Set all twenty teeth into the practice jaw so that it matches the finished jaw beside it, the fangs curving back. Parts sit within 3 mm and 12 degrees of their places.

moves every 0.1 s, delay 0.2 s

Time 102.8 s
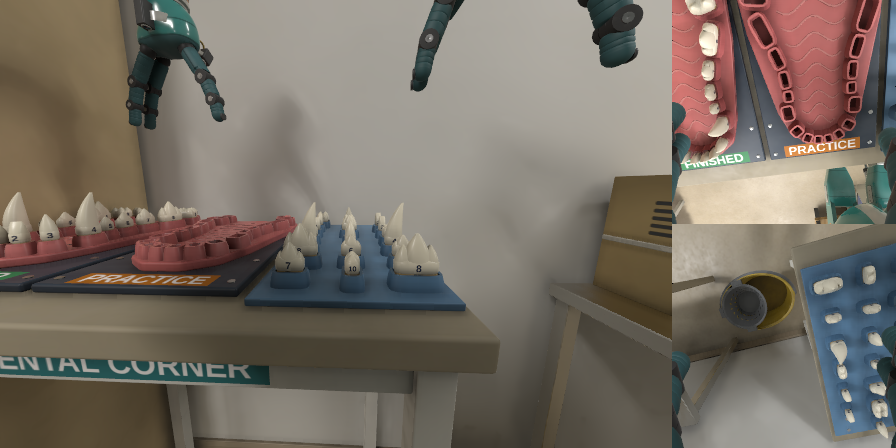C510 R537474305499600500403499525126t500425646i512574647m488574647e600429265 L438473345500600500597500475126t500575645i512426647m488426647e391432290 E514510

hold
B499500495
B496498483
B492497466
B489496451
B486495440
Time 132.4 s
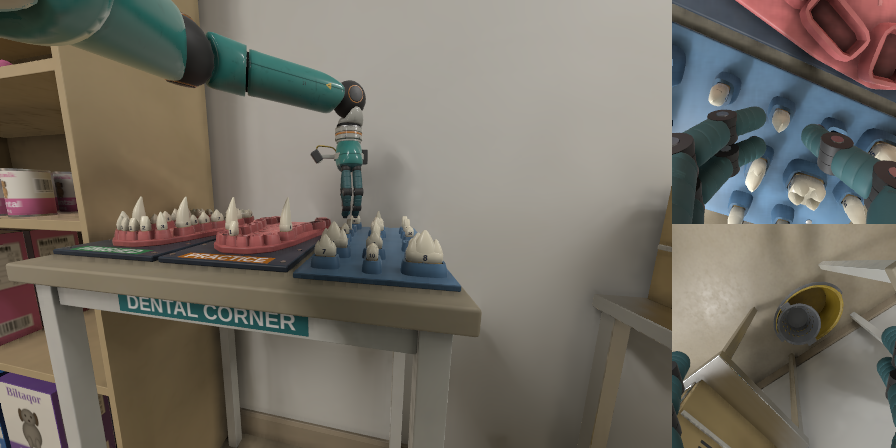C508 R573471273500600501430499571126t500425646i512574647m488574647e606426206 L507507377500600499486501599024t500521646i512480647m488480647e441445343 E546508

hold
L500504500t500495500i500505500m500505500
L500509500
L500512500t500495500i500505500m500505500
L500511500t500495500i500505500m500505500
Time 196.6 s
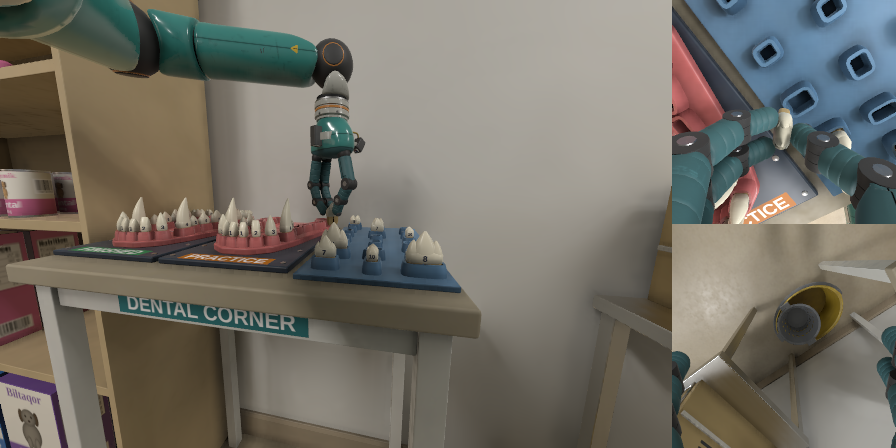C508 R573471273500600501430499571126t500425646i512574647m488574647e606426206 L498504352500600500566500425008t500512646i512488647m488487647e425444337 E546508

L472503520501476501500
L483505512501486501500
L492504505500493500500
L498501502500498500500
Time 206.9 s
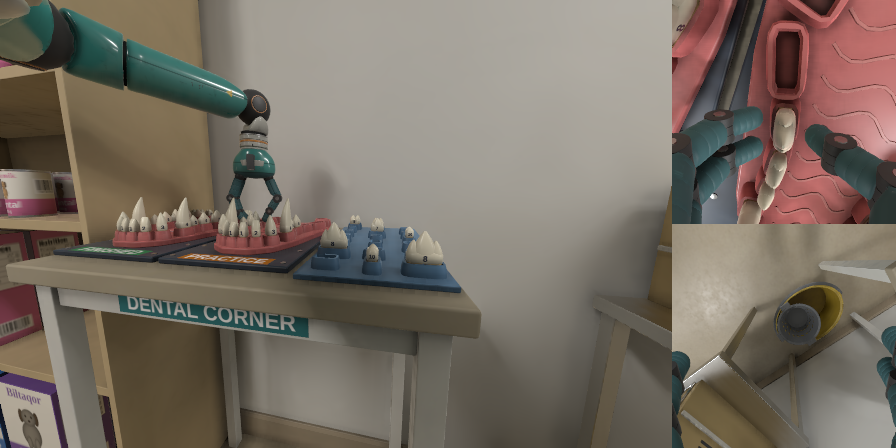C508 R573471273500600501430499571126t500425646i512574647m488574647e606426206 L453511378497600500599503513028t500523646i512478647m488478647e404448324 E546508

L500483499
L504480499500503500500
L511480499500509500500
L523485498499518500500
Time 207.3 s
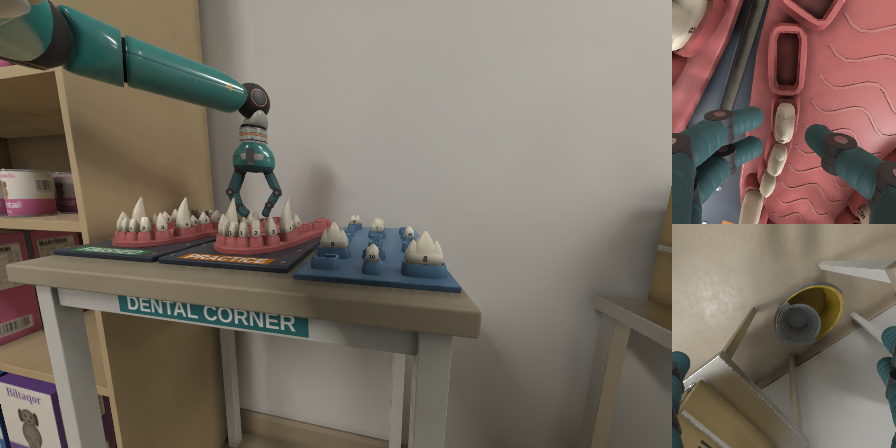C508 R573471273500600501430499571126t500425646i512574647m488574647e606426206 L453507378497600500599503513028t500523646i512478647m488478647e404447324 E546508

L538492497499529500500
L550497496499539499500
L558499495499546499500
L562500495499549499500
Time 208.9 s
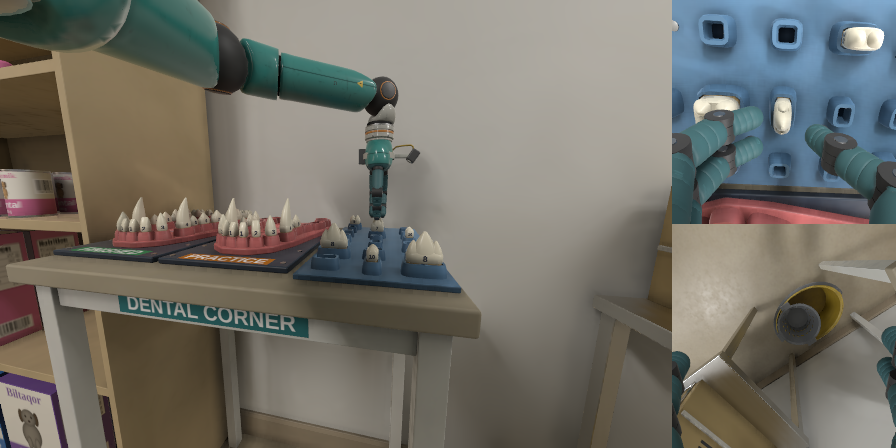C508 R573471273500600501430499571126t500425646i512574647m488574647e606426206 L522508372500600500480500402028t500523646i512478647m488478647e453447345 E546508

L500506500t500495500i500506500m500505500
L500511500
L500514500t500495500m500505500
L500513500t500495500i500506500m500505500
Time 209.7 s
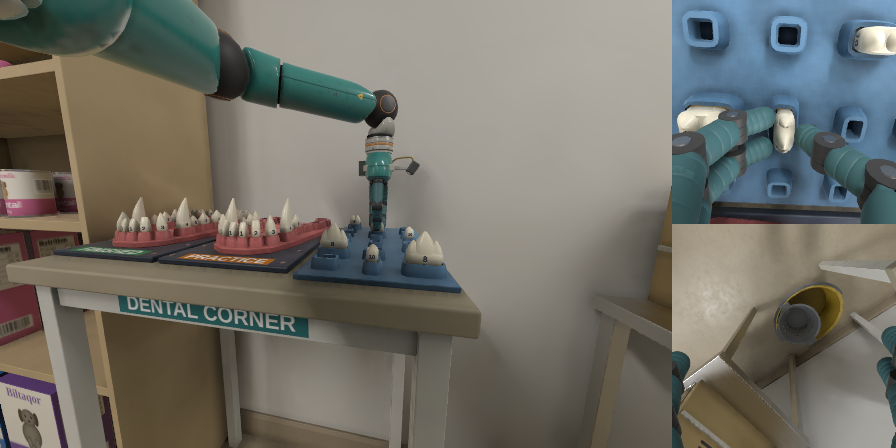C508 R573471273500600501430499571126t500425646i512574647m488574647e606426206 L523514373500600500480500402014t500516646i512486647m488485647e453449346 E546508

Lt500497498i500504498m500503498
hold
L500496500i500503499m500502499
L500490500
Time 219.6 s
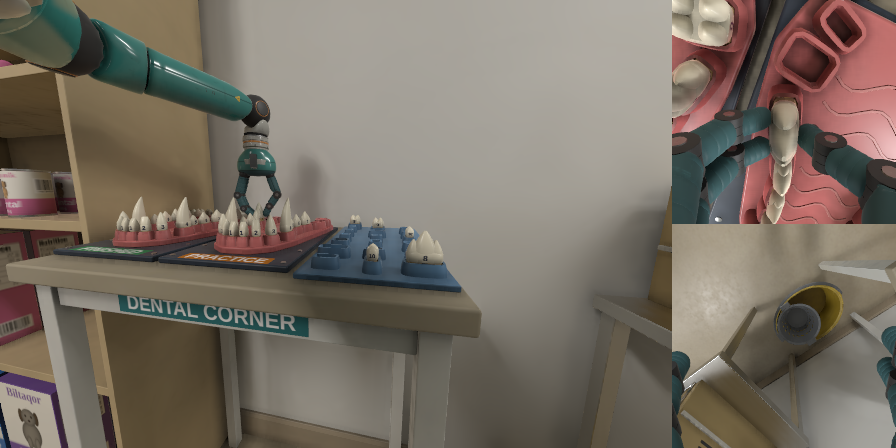C508 R573471273500600501430499571126t500425646i512574647m488574647e606426206 L452510389500600499599500513016t500517646i512484647m488484647e410447328 E546508

hold
hold
hold
L500501500t500498499i500502499m500502499
Lt500499500i500501500m500501500
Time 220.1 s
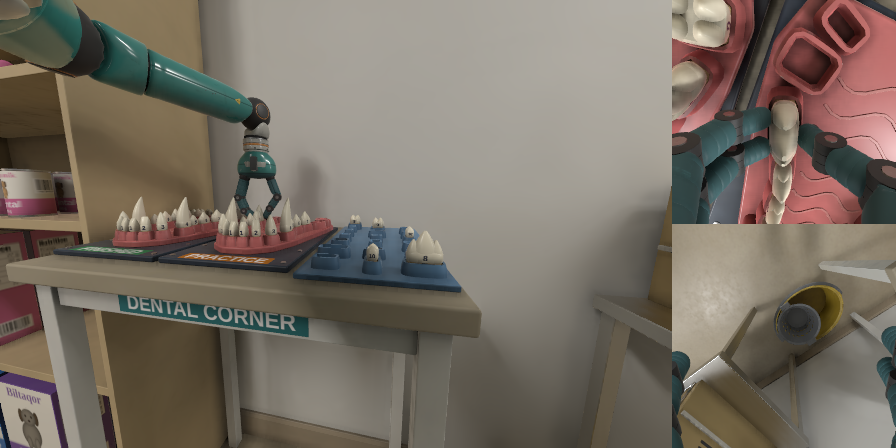C508 R573471273500600501430499571126t500425646i512574647m488574647e606426206 L452511389500600499599500513016t500517646i512484647m488484647e410447329 E546508

Lt500502500i500498500m500498500
Lt500503500i500497500m500497500
L500498500t500504500i500495500m500496500
L500494500t500508500i500492500m500492500
L500487500
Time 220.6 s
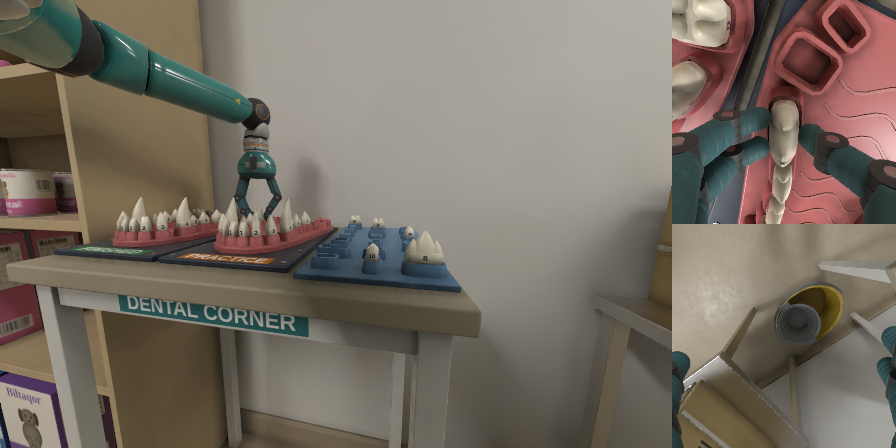C508 R573471273500600501430499571126t500425646i512574647m488574647e606426206 L452511389500600499599500513019t500519646i512482647m488482647e410447329 E546508

L501481499500501500500
L504475496500503500500
L509471491500507500500
L519473482500514500500
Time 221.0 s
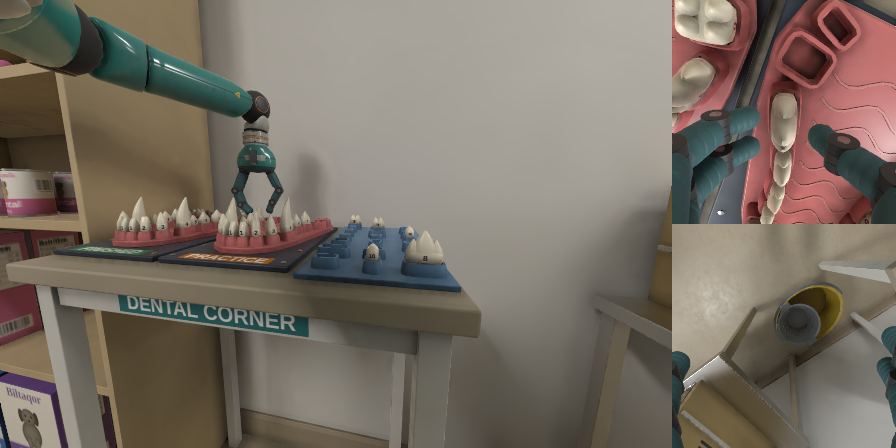C508 R573471273500600501430499571126t500425646i512574647m488574647e606426206 L452506389500600499599500513034t500526646i512475647m488475647e410447328 E546508

L528478473500520500500
L537484465500526500500
L542490460500530500500
L544496458500532500500
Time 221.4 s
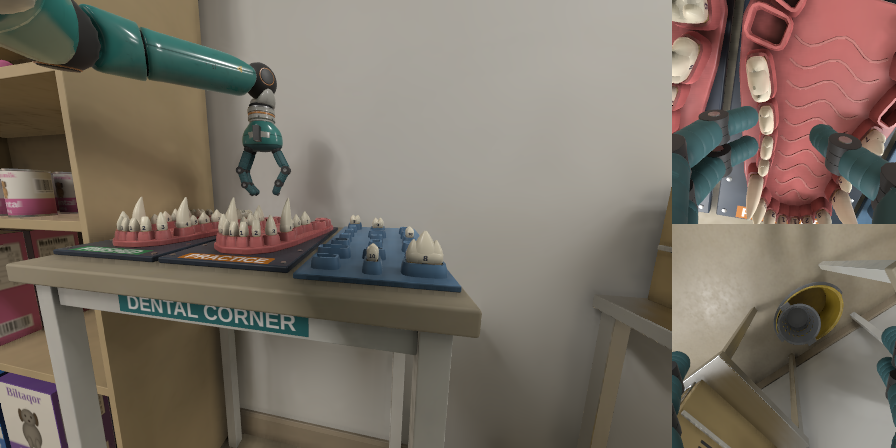C508 R573471273500600501430499571126t500425646i512574647m488574647e606426206 L459495382500600500600500493035t500526646i512475647m488475647e409446328 E546508

L543499458499532500500
L544500458499531499500
L543500458499531499500
L543500458499531500500e525493513
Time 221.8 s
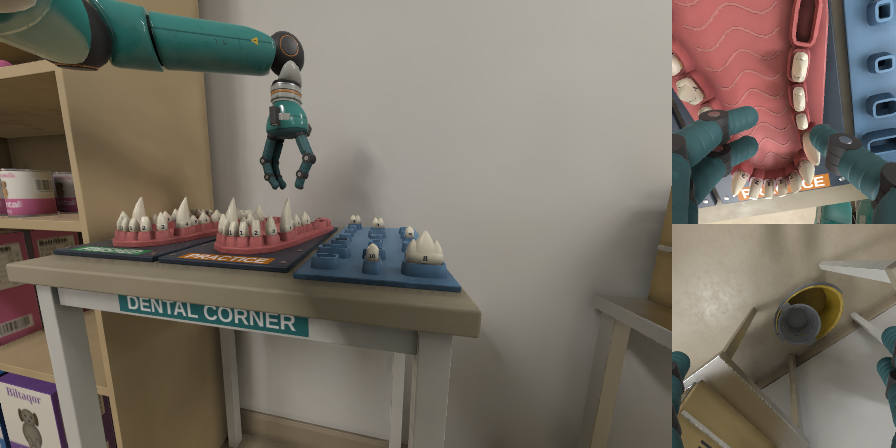C508 R573471273500600501430499571126t500425646i512574647m488574647e606426206 L478492364499600500586501449035t500526646i512475647m488474647e413445330 E546508

L544501458500531500500e530489513
L544502458500532499500
L543505458499532499500
L543511458499531500500
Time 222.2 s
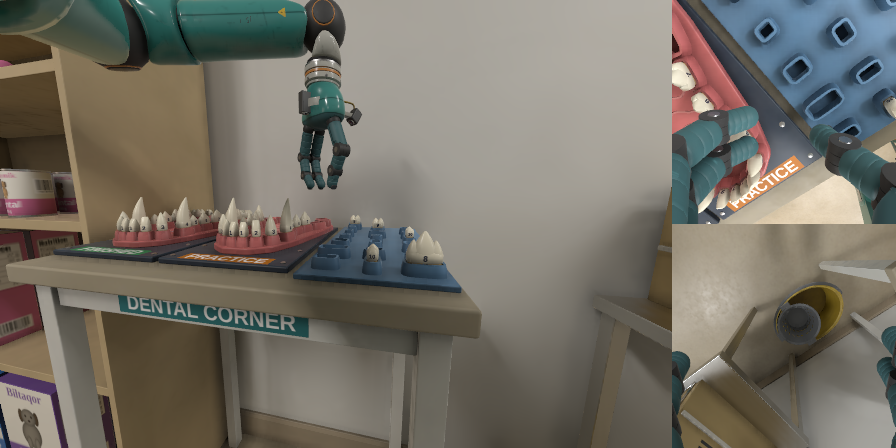C508 R573471273500600501430499571126t500425646i512574647m488574647e606426206 L497492346499600501553501415035t500526646i512475647m488474647e424442336 E546508

L542518459499530500500
L539523462499528499500e546496508
L533524468500524499500e542500506
L523518477500517499500e531503504
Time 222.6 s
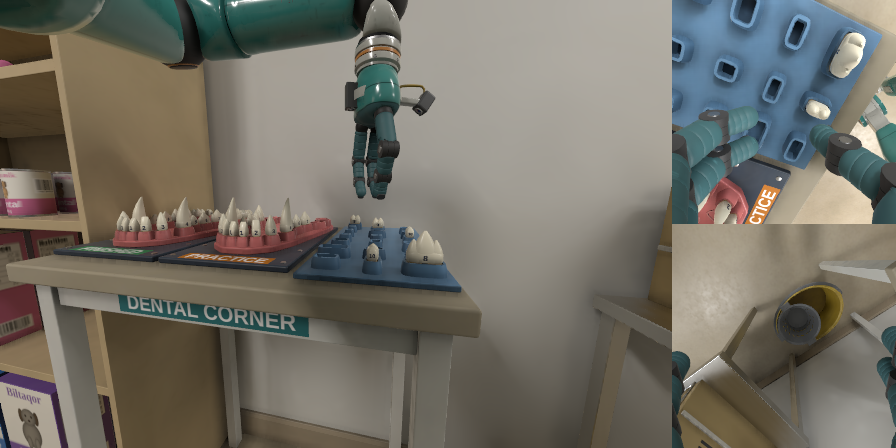C508 R573471273500600501430499571126t500425646i512574647m488574647e606426206 L515497328499600501509501400035t500526646i512475647m488474647e443439341 E546508

L514512486499511499500e519504502
L507506494e508500500
L502502498500501500500e502499500
hold
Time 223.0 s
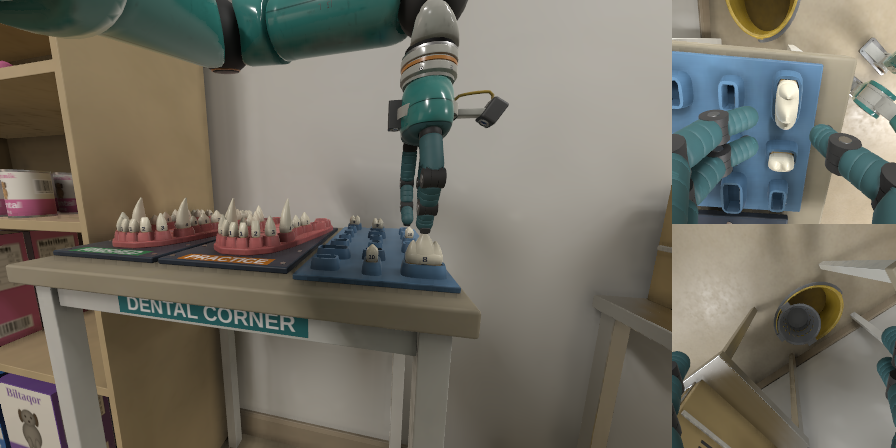C508 R573471273500600501430499571126t500425646i512574647m488574647e606426206 L526505317500600500481500402035t500526646i512475647m488474647e456440343 E546508

hold
L500507501t500495500i500505500m500505500
L500516501t500494500m500506500
L500520500t500494500i500505500
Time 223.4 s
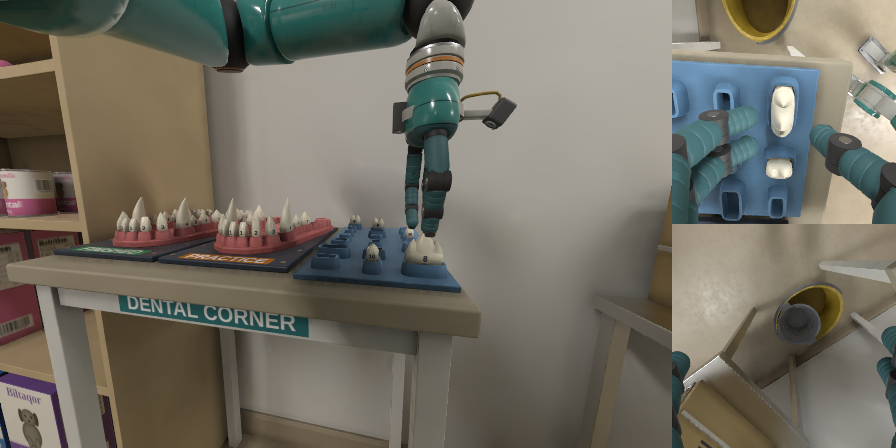C508 R573471273500600501430499571126t500425646i512574647m488574647e606426206 L527505317500600500480500402035t500526646i512475647m488474647e457439343 E546508

L500518500t500494500i500505500m500506500
L500513500t500494500i500505500m500506500
L500507500t500494500i500505500m500506500
Lt500494500i500505500m500506500
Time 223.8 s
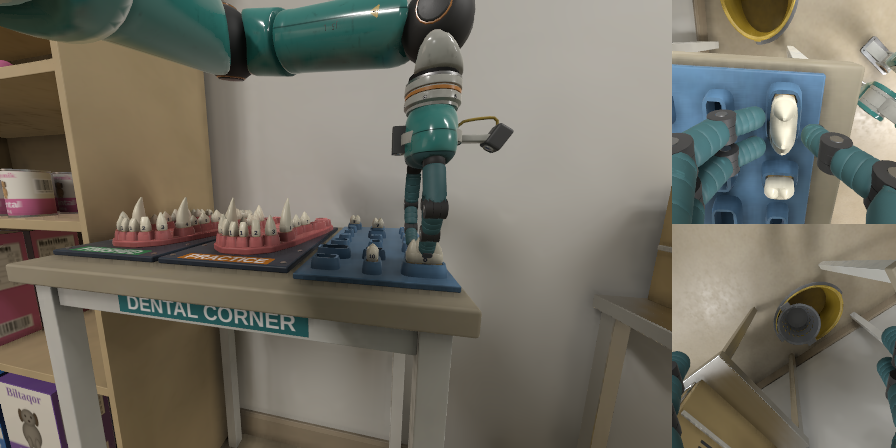C508 R573471273500600501430499571126t500425646i512574647m488574647e606426206 L527512317500600500480500402024t500521646i512479647m488480647e459443344 E546508

Lt500500499i500502500m500501500
Lt500496498i500503499m500504498
L500500500
L500496500i500502499
L500490500
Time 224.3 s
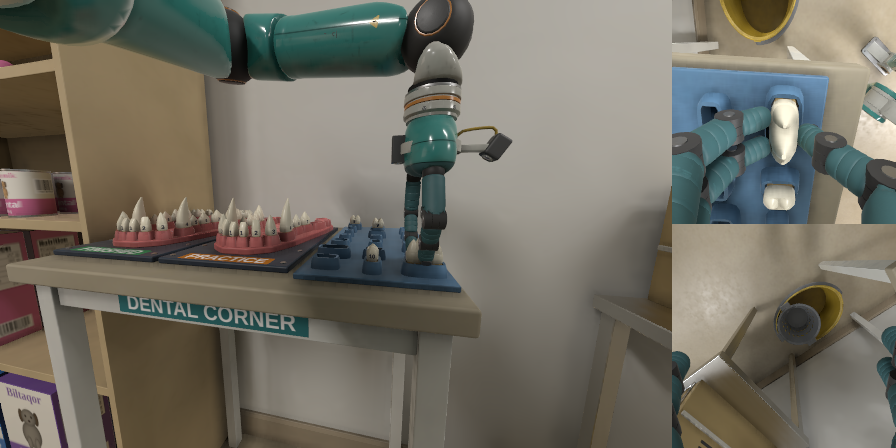C508 R573471273500600501430499571126t500425646i512574647m488574647e606426206 L527514317500600501480500402016t500517646i512484647m488484647e459443344 E546508

L499481502
L497474505500498500500
L492473514500492500500
L486478524500486500500
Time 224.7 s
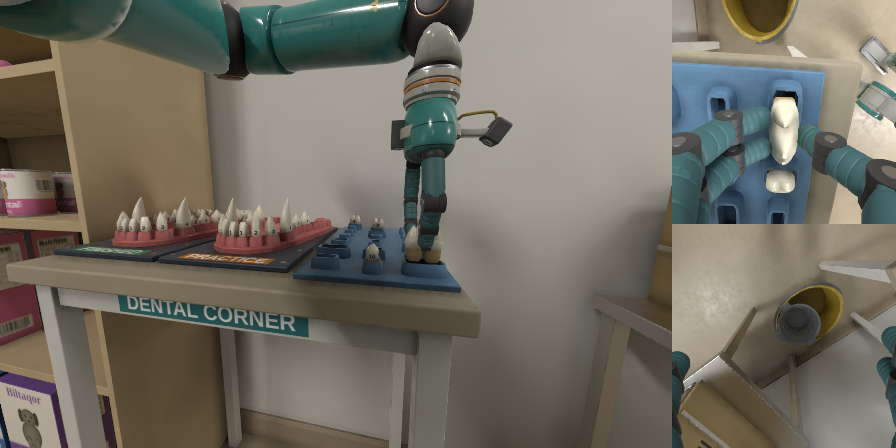C508 R573471273500600501430499571126t500425646i512574647m488574647e606426206 L526508317500600500481500402016t500517646i512484647m488484647e458442344 E546508

L478486537500480500500e466498496
L472494548500475500500e462502495
L469498552500472500500e463505494
L468500554500471501500e468506494
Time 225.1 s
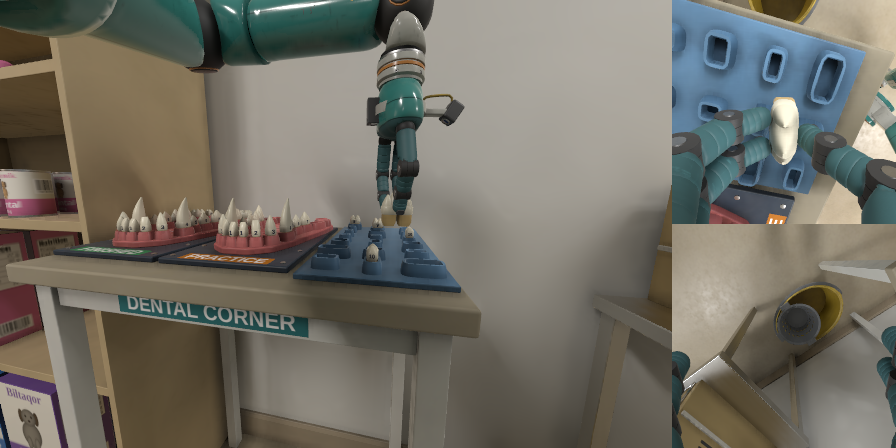C508 R573471273500600501430499571126t500425646i512574647m488574647e606426206 L519500330500600500505500400016t500517646i512484647m488484647e447440342 E546508

L468500553501471501500e474506494
L468500554501471500500e477506494
L468501554500471500500e481504494
L469502553500472500500
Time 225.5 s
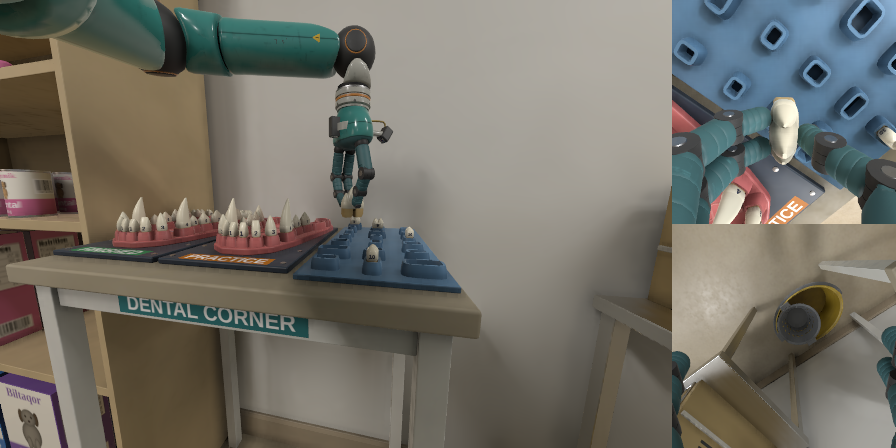C508 R573471273500600501430499571126t500425646i512574647m488574647e606426206 L507500350500600500542500409016t500517646i512484647m488484647e433442340 E546508

L471505548501474501500
L475510541501477501500
L482511530501484500500
L489510519501490500500
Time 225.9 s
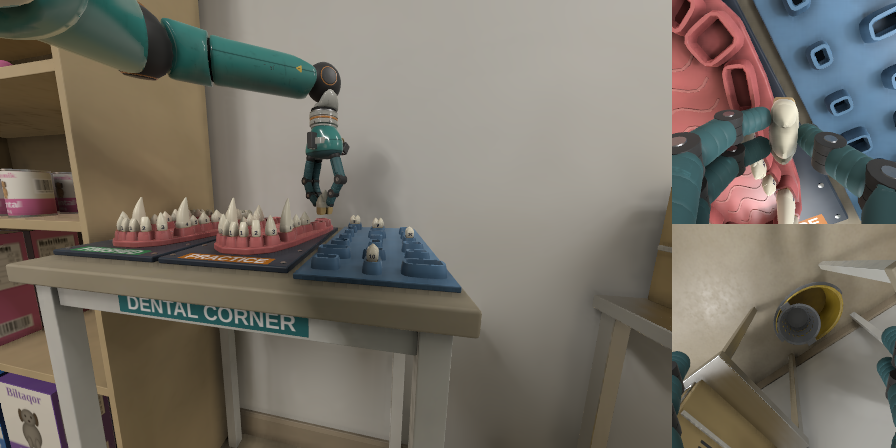C508 R573471273500600501430499571126t500425646i512574647m488574647e606426206 L492502375500600500578500437016t500517646i512484647m488484647e428444338 E546508

L495506508
hold
hold
L500499500
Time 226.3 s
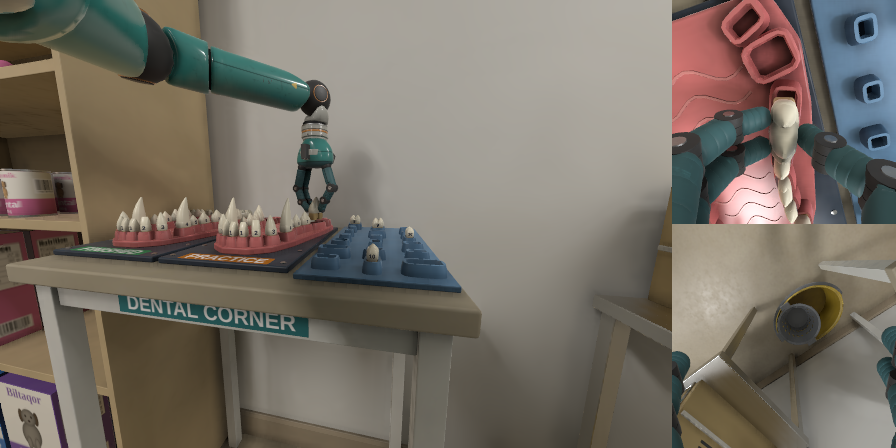C508 R573471273500600501430499571126t500425646i512574647m488574647e606426206 L488505382500600500585500448016t500517646i512484647m488484647e427446338 E546508

hold
L500501500499501500500
L500503500498501499500
L500505500
L500507500499501500500
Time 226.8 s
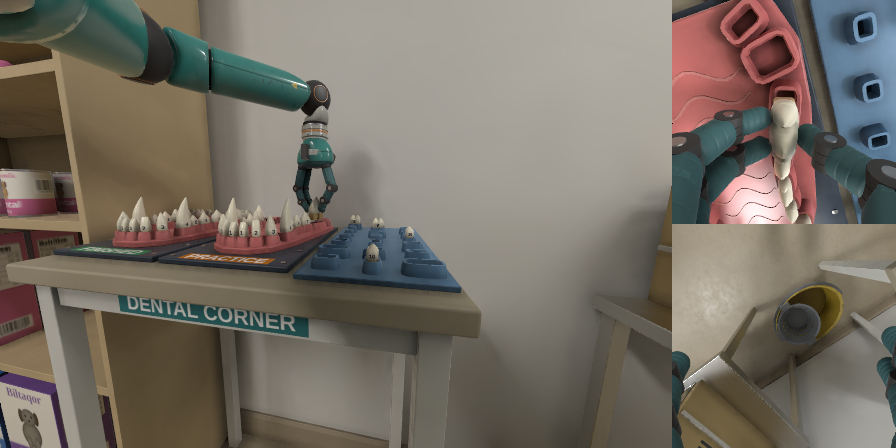C508 R573471273500600501430499571126t500425646i512574647m488574647e606426206 L488505382500600499585500447016t500517646i512484647m488484647e427446339 E546508

L500508499
L500508500
L500508500
L500507500
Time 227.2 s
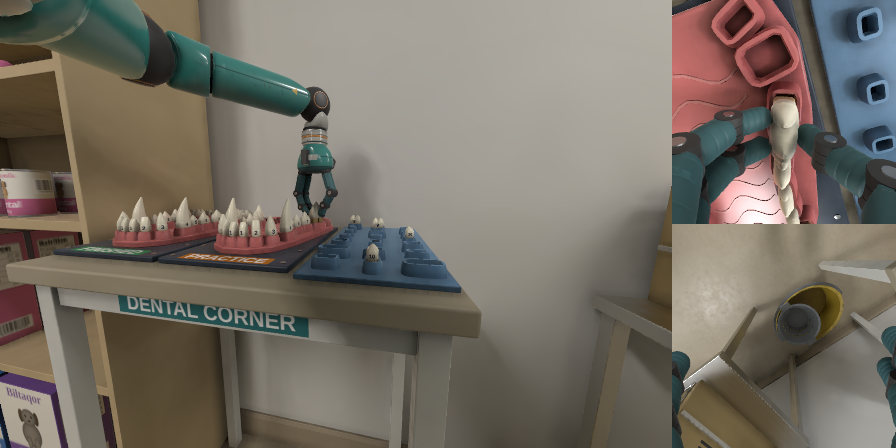C508 R573471273500600501430499571126t500425646i512574647m488574647e606426206 L488508382500600498584499446016t500517646i512484647m488484647e428446339 E546508

hold
hold
hold
L500500500t500498500m500501500
L500501500t500501500i500501500m500501500
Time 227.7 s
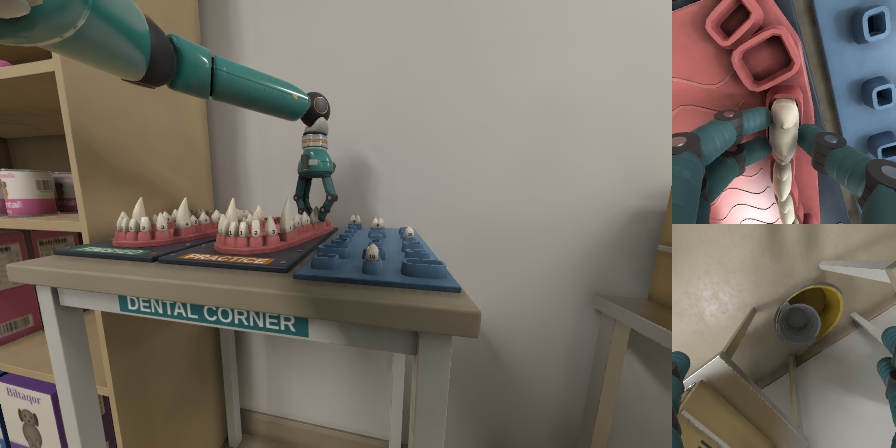C508 R573471273500600501430499571126t500425646i512574647m488574647e606426206 L488511382500600498584499446016t500517646i512484647m488484647e428447339 E546508

Lt500502500i500498500m500498500
Lt500503500i500497500m500497500
L500498500t500504500i500495500m500496500
L500494500t500505500i500495500m500495500
L500486500
L500480499
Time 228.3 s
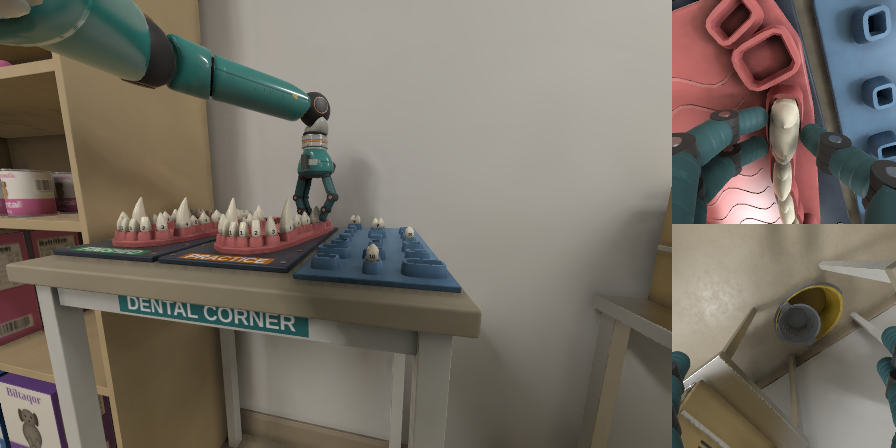C508 R573471273500600501430499571126t500425646i512574647m488574647e606426206 L488510382500600498584499446023t500521646i512480647m488481647e428447339 E546508

L502475494500499500500
L505472487500498500500
L510474475500496500500
L515479463500493500500
